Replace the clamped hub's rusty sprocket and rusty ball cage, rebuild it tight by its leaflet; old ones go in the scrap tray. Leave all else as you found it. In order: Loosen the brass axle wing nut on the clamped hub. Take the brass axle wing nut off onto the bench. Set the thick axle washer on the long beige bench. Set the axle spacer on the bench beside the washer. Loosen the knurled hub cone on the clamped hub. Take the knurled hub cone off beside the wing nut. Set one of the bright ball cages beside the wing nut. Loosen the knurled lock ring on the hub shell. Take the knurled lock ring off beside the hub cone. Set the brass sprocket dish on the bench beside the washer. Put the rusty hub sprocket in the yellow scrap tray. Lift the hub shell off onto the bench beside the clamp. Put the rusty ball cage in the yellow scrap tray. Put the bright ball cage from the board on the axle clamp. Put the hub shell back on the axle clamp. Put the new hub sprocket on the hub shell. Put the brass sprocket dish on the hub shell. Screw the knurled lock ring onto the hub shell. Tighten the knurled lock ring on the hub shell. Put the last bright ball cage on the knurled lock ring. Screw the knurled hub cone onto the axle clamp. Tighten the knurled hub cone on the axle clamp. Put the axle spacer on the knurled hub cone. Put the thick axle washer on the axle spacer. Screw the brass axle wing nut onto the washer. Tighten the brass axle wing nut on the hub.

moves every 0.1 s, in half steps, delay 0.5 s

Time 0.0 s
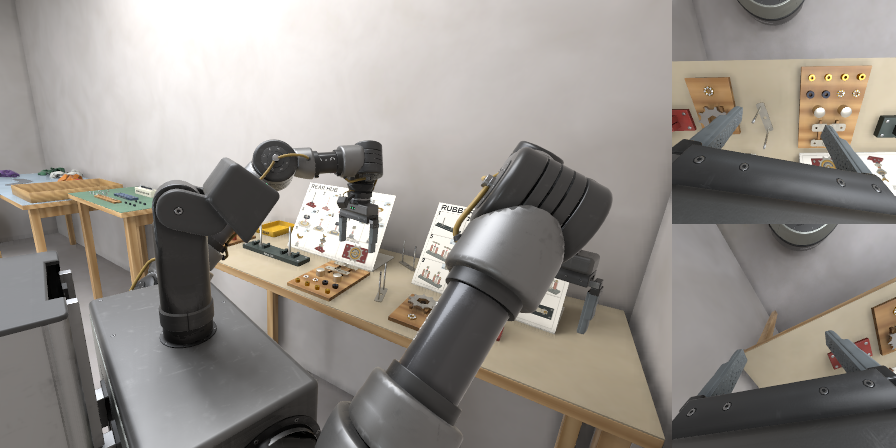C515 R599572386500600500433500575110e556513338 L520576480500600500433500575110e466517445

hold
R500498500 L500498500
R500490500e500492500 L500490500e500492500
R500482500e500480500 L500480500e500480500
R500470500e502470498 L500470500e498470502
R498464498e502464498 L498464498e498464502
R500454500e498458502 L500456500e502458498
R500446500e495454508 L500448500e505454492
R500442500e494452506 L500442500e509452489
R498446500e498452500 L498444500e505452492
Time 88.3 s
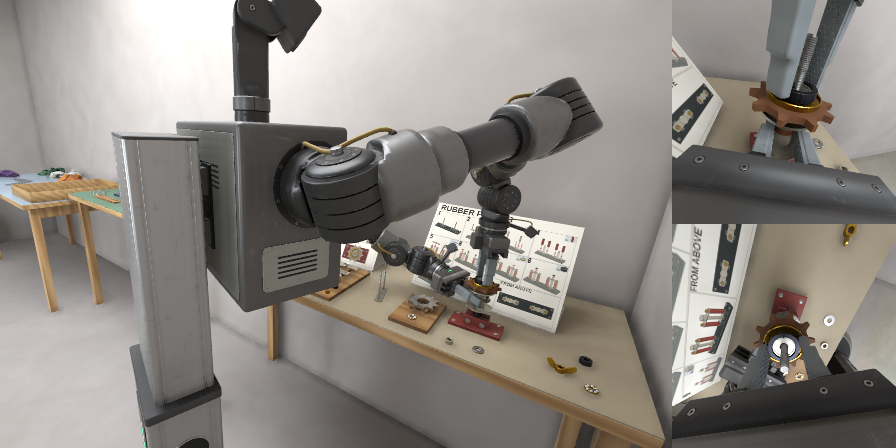C515 R601584449500600500513500401042e591488393 L603598446559517421420500440024e504552506

R500500500500382500500e500502500
R500500500500380500500e502504498
R500500500500380500500e502504498
R500500500500380500500e500500500
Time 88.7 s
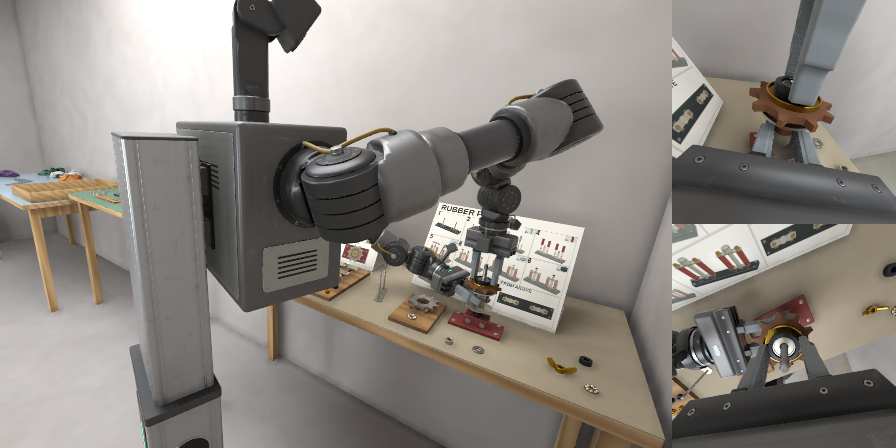C515 R601584449500600500582500442042e591487393 L603598446559517421420500440024e504552506

R500500500500380500500e498496500
R500500500500380500500e502504496
R500500500500382500500
R500500500500390500510
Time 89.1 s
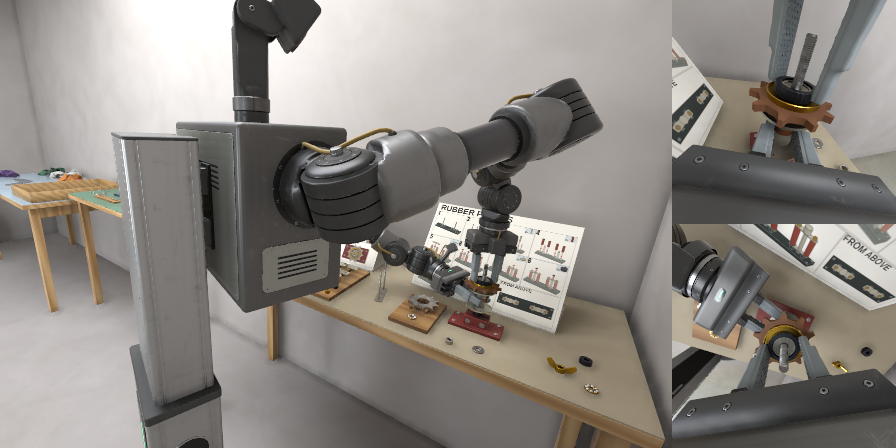C515 R601584449500600500599500510042e591488393 L603598446559517421420500440024e504552506

R498500500500428500500
R498500500500468500500
hold
R500500500500506500500
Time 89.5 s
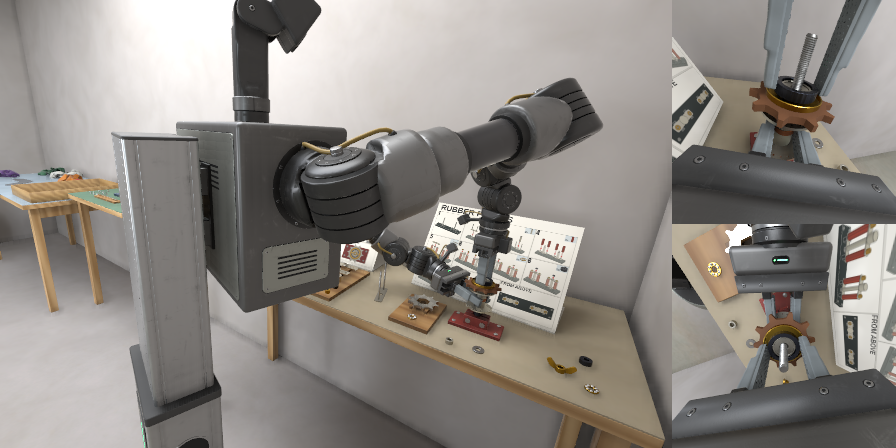C515 R601584449500600500559500581042e591488393 L603598446559518421420500440024e504552506

R500500500500542500500
R500500500500582500500
R500500500500606500500
R500500500500610500500
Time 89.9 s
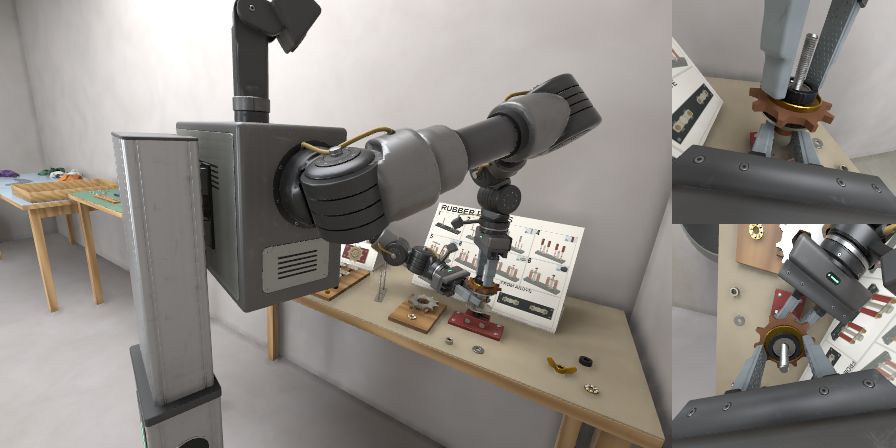C515 R601584449500600500510500599052e590486394 L603598446559518421420500440024e504552506

R500500500500610500500
R500498500500608500500
R500500498500610500500
R500500500500610500500
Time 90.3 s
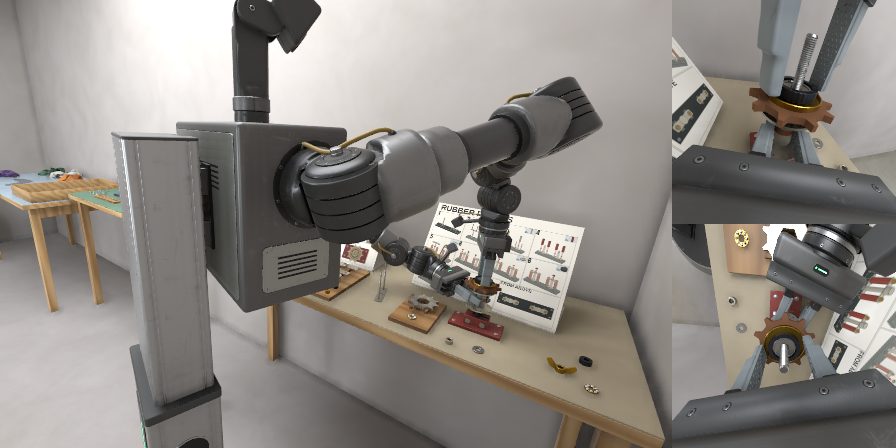C515 R601584449500600500536500593052e591487393 L603598446559518421420500440024e504552506

R500500500500608500500e500502502
R500500500500608500500
R498500500500608500500e498494504
R500500500500610500500
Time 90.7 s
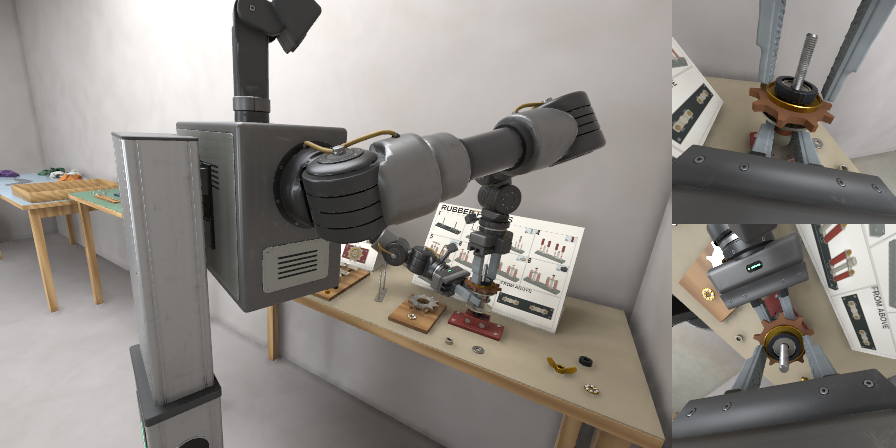C515 R601584449500600500590500543052e593492392 L603598446559518421420500440024e504552506

R500498500500608500500e498496504
R500500500500610500500e500500500
R500500500500610500500e500500500
R500500500500610500500e500500502
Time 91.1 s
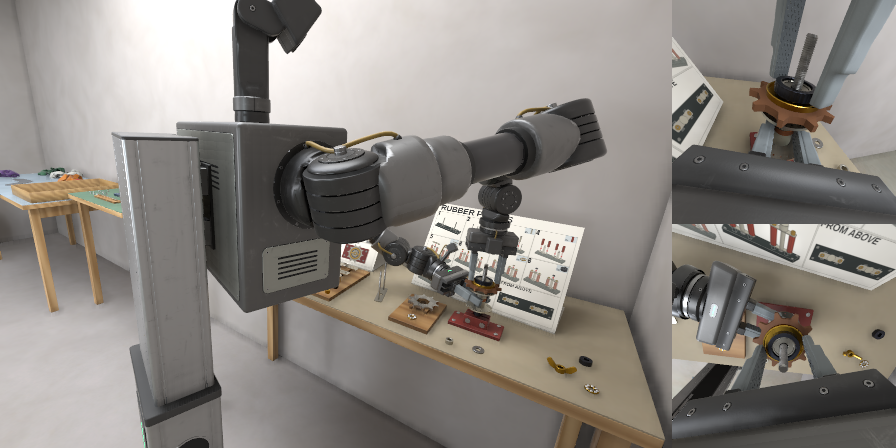C515 R601584449500600500595500469052e593494391 L603598446559518421420500440024e504552506

R500500500500608500500
R500498500500610500500e498494502
R500500500500608500500
R498500500500608500500e498496504
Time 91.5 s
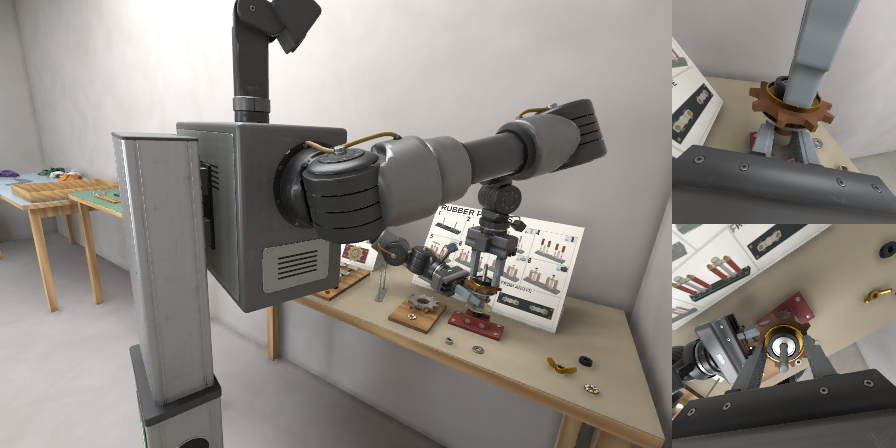C515 R601584449500600500547500412052e593494391 L603598446559518421420500440024e504552506

R498500500500610500500e500502500
R500498500500604500500e500500500
R500500500500568500500
hold
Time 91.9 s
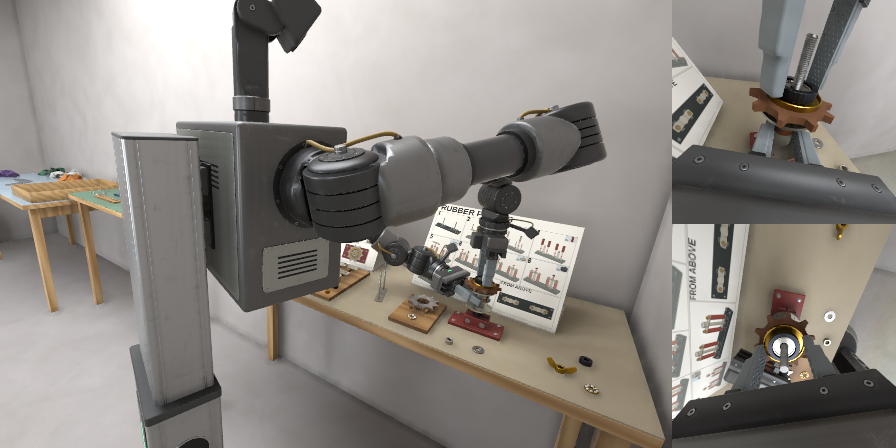C515 R601584449500600500464500407052e593494391 L603598446559518421420500440024e504552506

hold
R500500500500500502479
hold
R500500500500500500500
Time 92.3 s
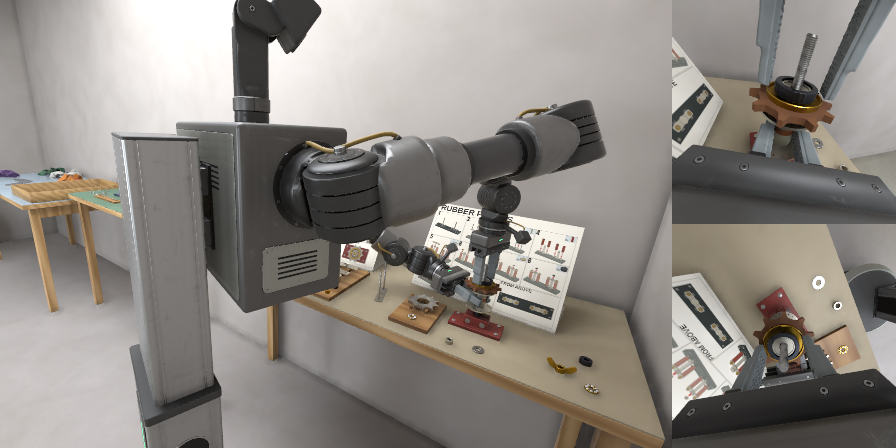C515 R601584449500600500411500453052e594495391 L603598446559518421420500440024e504552506

hold
hold
hold
R500498500500458500500e496486502
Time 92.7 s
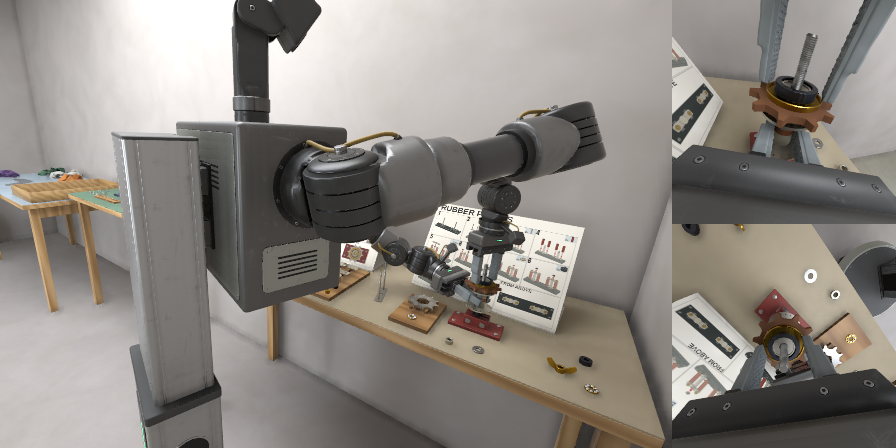C515 R601584449500600500409500458052e594495391 L603598446559518421420500440024e504552506

R500498500500416500500
R498498500500392500500
R498498500500392500500e489472507
R498498500500392500500
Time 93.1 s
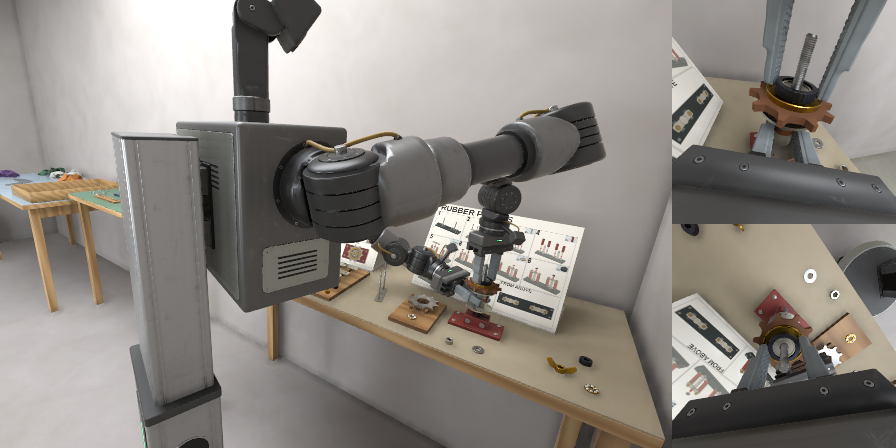C515 R601584449500600500409500458042e594495391 L603598446559517421420500440024e504552506

R498498500500390500500
R498498500500390500500
R498498500500390500500e498494502
R498498500500390500500e502504498
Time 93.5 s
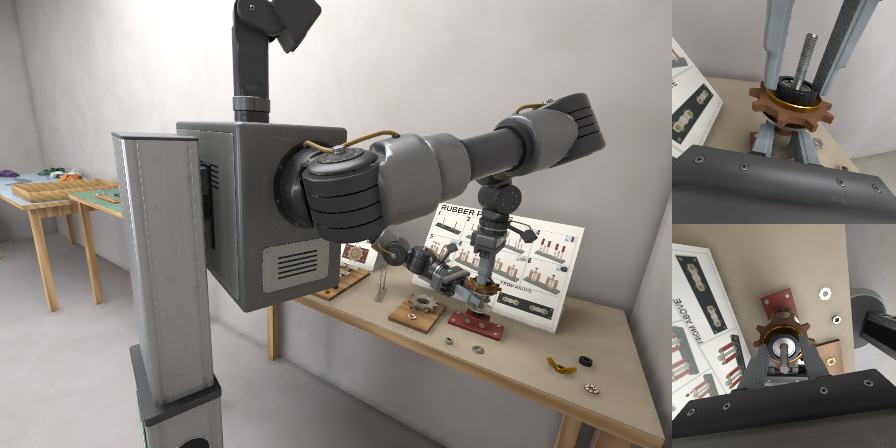C515 R601584449500600500445500416042e593492392 L603598446559517421420500440024e504552506

R500498500500390502500
R500498500500392502500e500500498
R498498500500392500500
R498498500500390500500e502502496
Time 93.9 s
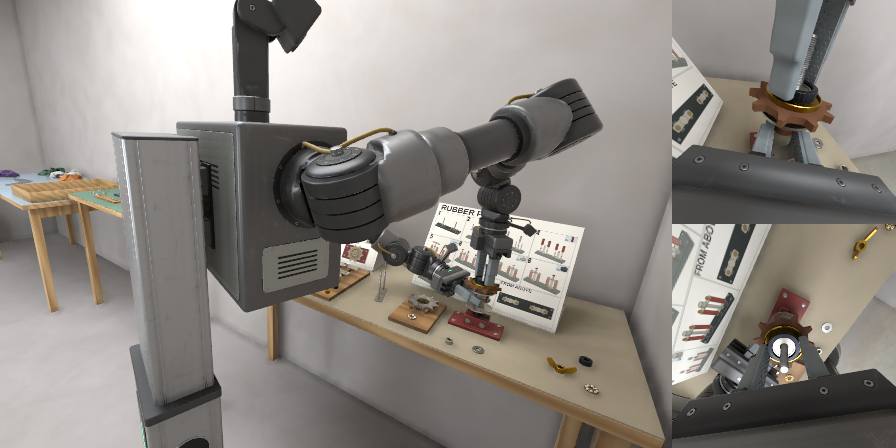C515 R601584449500600500527500404042e590487394 L603598446559517421420500440024e504552506

R498498500500390502500
R500498500500390502500e502504496
R498498498500390502500
R498498498500390500500e502502496
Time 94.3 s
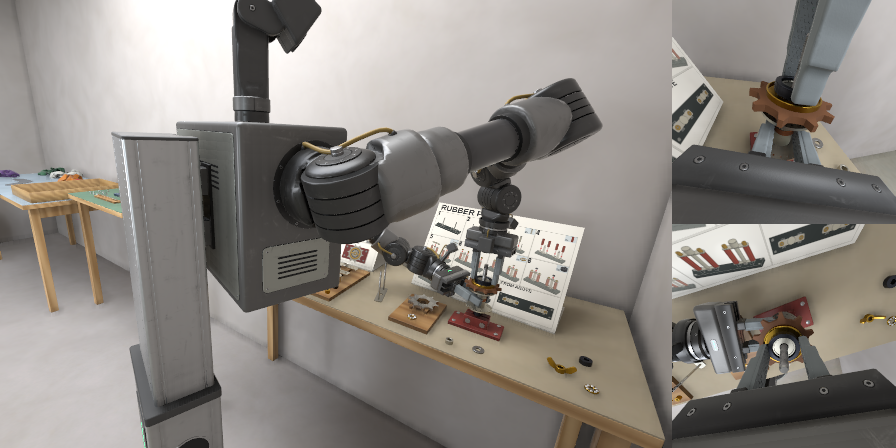C515 R601584449500600500580500441042e590487394 L603598446559518421420500440024e504552506

R498498498500390500500
R500498500500390502500e502504498
R500498500500392502500
R500498500500392502500
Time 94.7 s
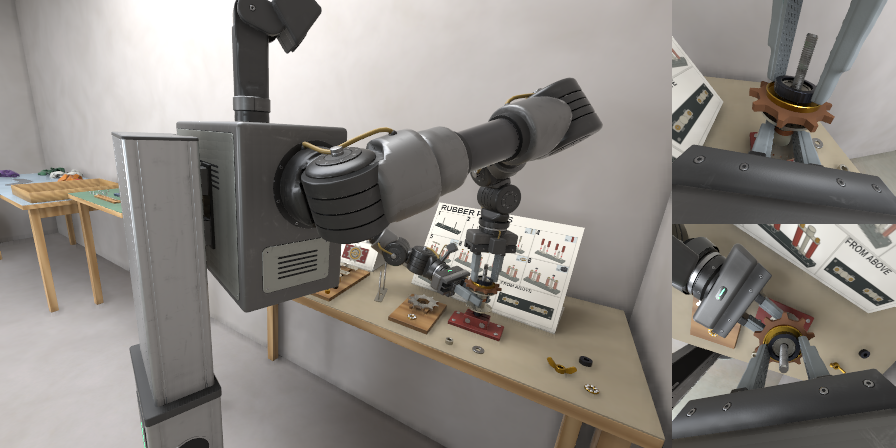C515 R601584449500600500599500513042e590487394 L603598446559518421420500440024e504552506

R498498500500398500500
R500496500498434500500
R500494500
R500494500500496500500
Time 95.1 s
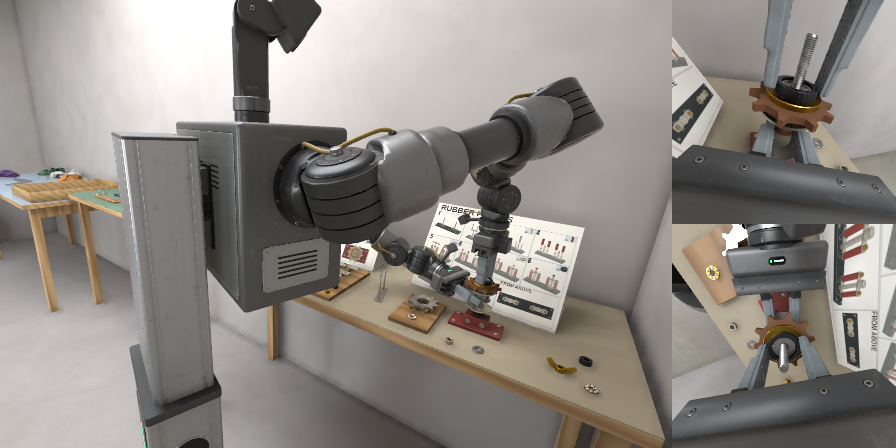C515 R601584449500600500563500578042e591487393 L603598446559518421420500440024e504552506

hold
hold
hold
R500474500
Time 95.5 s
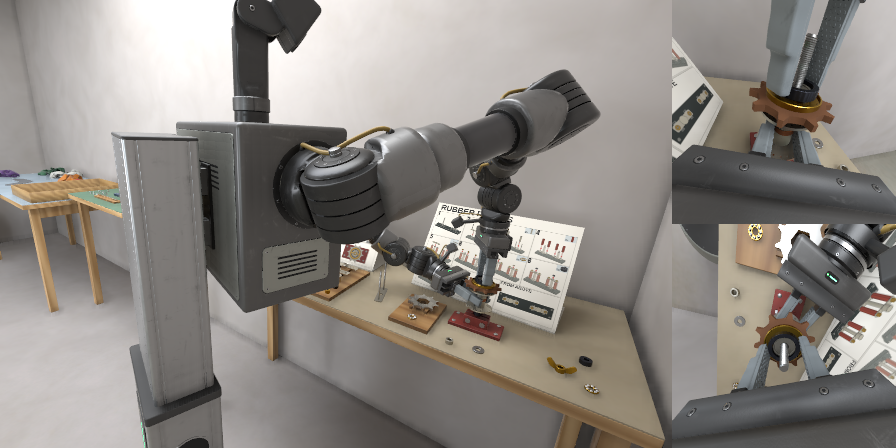C515 R601583449500600500511500599042e589484394 L603598446559518421420500440024e504552506

R500450500
R500432500
R500432498500502500500
R513446493500514500500
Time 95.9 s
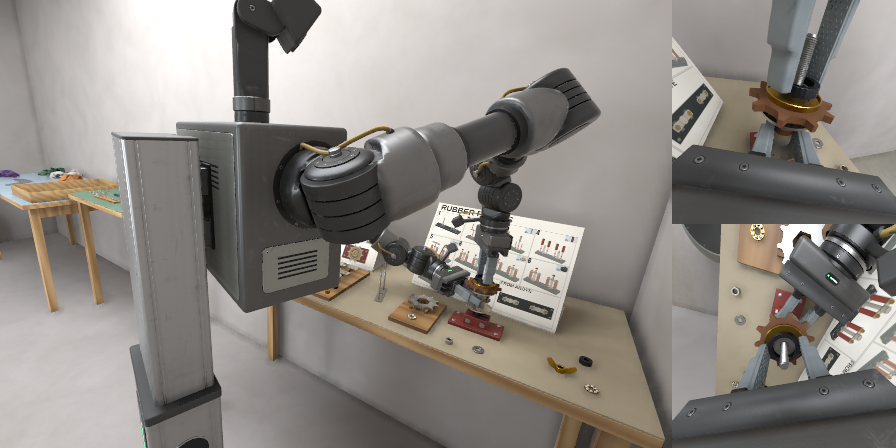C515 R601583449500600500510500599042e589484394 L603598446559518421420500440024e504552506

R527470484500532500500
R551510470500556500500
R572544458500580500500
R591568447500598500500
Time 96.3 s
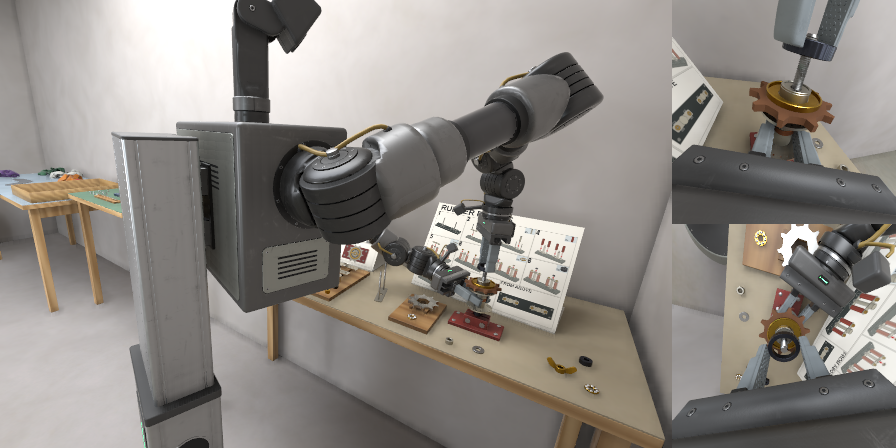C515 R601571449500600500511500599042e587477392 L603598446559518421420500440024e504552506

R597576442500608500500
R601582440500612500500
R597582444498608498500
R584588453498594498500
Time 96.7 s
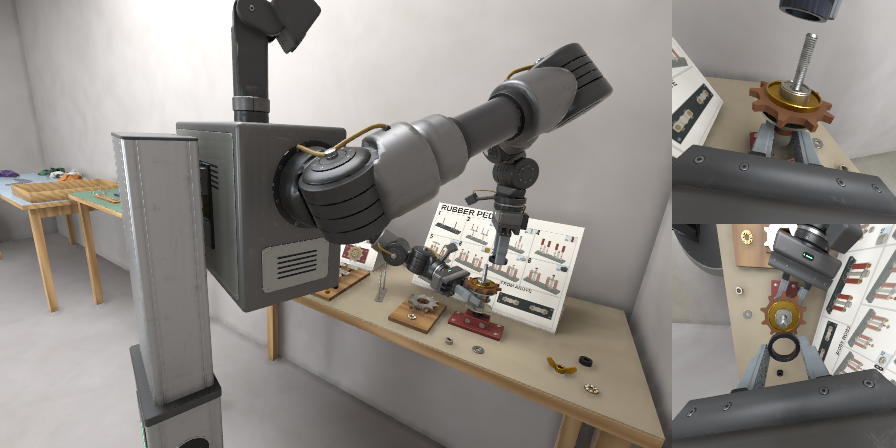C515 R608570445500600500538500593042e588476389 L603598446559517421420500440024e504552506

R565596463500574498500
R544602475500550498500
R525602486500528498500e499592516
R508588497500510498500
